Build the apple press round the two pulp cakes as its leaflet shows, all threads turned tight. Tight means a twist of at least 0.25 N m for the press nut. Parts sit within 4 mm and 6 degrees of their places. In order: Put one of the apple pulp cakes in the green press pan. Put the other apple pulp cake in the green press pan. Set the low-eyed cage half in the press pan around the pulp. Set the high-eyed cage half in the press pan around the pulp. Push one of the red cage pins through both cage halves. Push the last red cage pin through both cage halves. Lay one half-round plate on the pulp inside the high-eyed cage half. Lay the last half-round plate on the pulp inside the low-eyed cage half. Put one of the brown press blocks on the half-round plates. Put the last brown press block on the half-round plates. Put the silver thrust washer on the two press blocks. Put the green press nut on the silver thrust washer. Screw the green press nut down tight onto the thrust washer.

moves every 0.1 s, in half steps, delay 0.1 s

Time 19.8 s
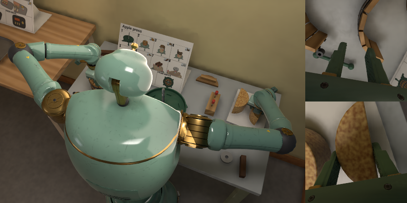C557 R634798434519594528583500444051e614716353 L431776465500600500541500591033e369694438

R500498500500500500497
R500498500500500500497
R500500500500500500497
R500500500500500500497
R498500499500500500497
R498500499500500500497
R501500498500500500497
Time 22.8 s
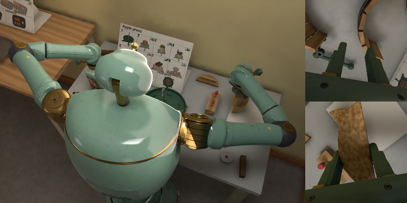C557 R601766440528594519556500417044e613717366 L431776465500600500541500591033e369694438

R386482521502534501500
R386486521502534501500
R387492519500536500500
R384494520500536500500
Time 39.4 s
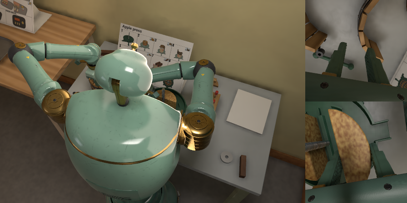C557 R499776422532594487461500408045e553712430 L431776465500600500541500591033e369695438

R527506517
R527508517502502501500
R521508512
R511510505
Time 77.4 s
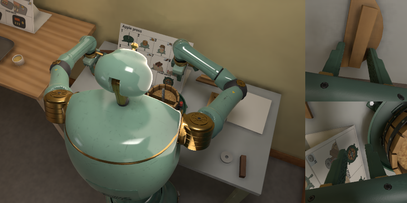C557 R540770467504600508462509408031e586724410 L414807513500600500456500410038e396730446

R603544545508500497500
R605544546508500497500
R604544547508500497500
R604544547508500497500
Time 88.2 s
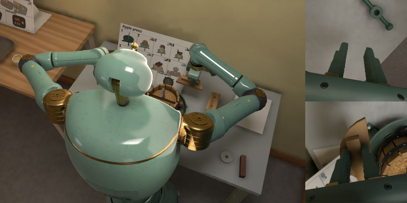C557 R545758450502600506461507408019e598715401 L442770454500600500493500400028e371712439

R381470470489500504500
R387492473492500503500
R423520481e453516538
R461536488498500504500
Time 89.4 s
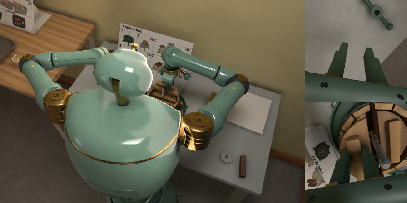C557 R520761443500600500462500407019e585716414 L442770454500600500493500400028e371712439

R498524495
R500528500
R500528500
R500526500
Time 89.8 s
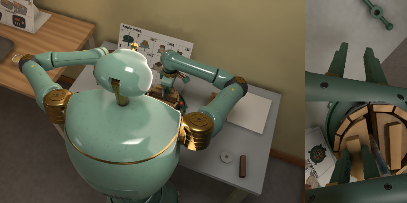C557 R520767443500600499463499407019e585720413 L442770454500600500493500400028e371712439

R499524497
R499518497
R500514500
R500506500
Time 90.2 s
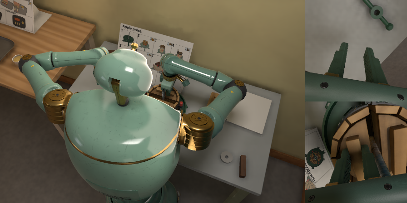C557 R520772443500600499463499407019e584724412 L442770454500600500493500400028e371712439

hold
hold
R501500498500500500510
R501500498500500500509
hold
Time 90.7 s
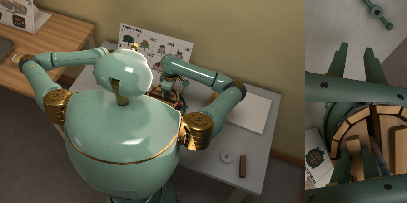C557 R520772443500600500463500407029e585724412 L442770454500600500493500400028e371712439

hold
R500494500
R500468500
R501436498e505458513
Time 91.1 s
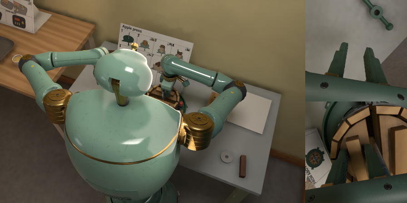C557 R520771443500600499463499407028e585722412 L442770454500600500493500400028e371712439

R509412495500502500500e513438511
R525404494500506500500e524426500
R563436488500516500500e551448467
R601478479500524500500e575480432
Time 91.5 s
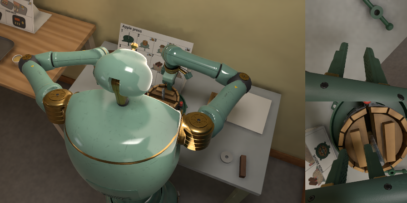C557 R524752442500600501459501409028e591709410 L442770454500600500493500400028e371712439

R618508476497528501500e580502412
R618524476497528501500
R617528478500528500500
R617530478501528498500
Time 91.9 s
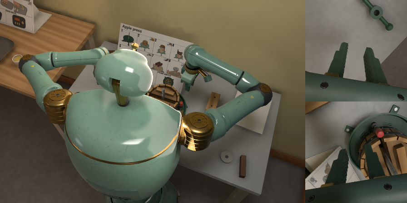C557 R549755437499600500441499419028e607710389 L442770454500600500493500400028e371712439

R616530476499526497500
R616530476498526499500
R615530477500528500500
R615530477501528498500
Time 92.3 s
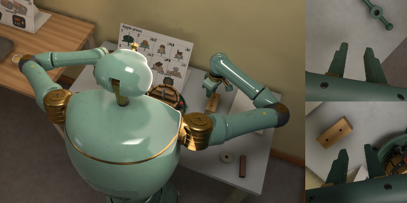C557 R574761432499600500426499433028e614709369 L442770454500600500493500400028e371712439

R615530477501526498500
R614528479501526498500
R615530477501528498500
R615530477500528500500
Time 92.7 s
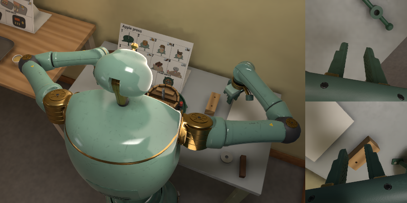C557 R600768427500600500414500449028e616706355 L442770454500600500493500400028e371712439

R615528477501526498500
R614528479501526498500
R612528478501526498500
R605528479501526498500
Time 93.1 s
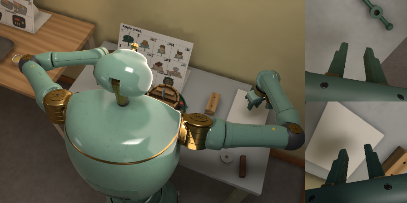C557 R625775422500600500405500468028e616704351 L442770454500600500493500400028e371712439

R584522482501520498500
R559514488500514500500
R529506496
R506502501501502498500
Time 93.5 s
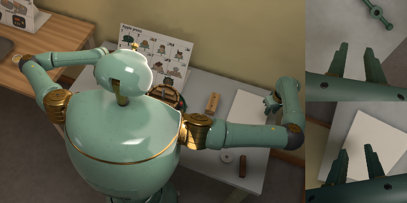C557 R642779418499600500402499481028e616706353 L442770454500600500493500400028e371712439

hold
hold
hold
hold
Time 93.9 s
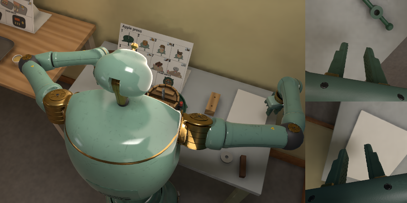C557 R642780418500600500402500482028e616706353 L442770454500600500493500400028e371712439

hold
R497500501
hold
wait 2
R500498500 B500503497
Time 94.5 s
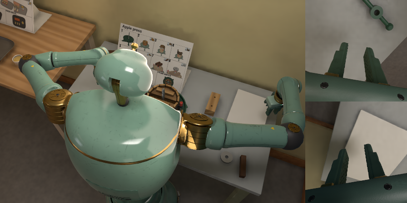C557 R641780418500600500402500482028e616706353 L442770454500600500493500400028e371712439

B499510488
B498521476
B497532464
B497540454
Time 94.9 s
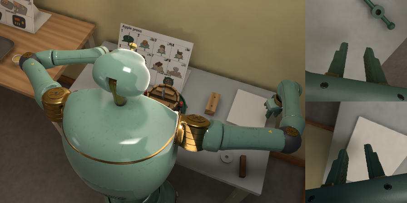C557 R639780410500600500401500487028e607706344 L441770456499600500488500401028e369712447

B497547447
B497551443
B497552441
B496551442
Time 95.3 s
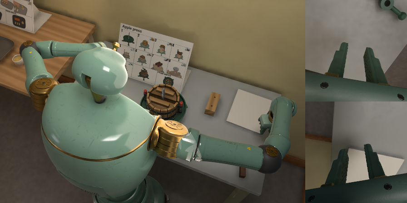C557 R625780386500600500400500503028e583706326 L438770464500600500472500404028e365712467

L500500500 B496547447
B497540454
B498532464
B498522476
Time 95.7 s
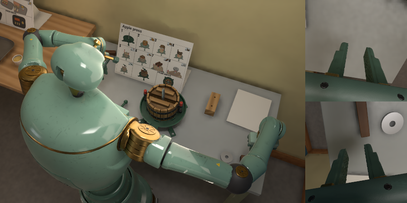C557 R610779366500600500402500518028e560706314 L436770471500600500457500410028e365712484

B499510489
hold
hold
hold
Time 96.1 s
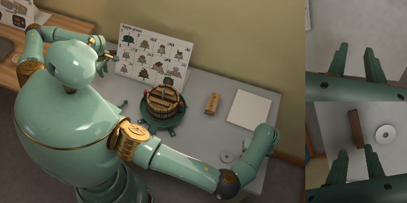C557 R606780363500600500402500521028e557706313 L437770473500600500454500411028e365712487

hold
hold
hold
hold
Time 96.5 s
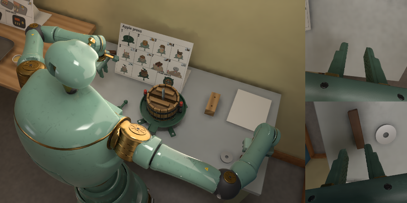C557 R606779363500600500402500521028e557706313 L436770473500600500454500411028e365712487

R500508500e500510500 L500508500e501506503
R498524499e502528501 L500524500e502518505
R498542499e502542501 L500540500e503530508
R500550500e504546502 L500548500e502538510
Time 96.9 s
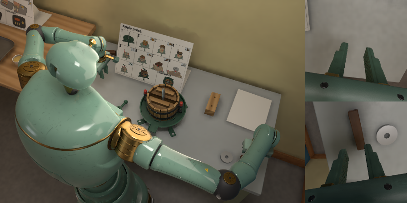C557 R606783363500600500402500521028e557711313 L437774473500600500454500411028e366716488

R500550500500500500500e504544502 L500550500e504542511
R500542500e503538499 L500542500e504540511
R500528500e502530496 L498530499e501532512
Re500518496 Le500518509
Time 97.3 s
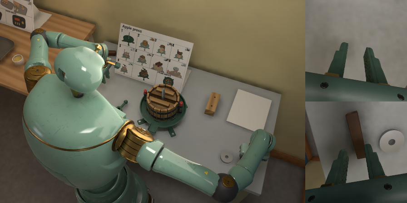C557 R606794363500600500402500521028e558720313 L437784473500600500455500411028e366725490

hold
R499498497
hold
hold
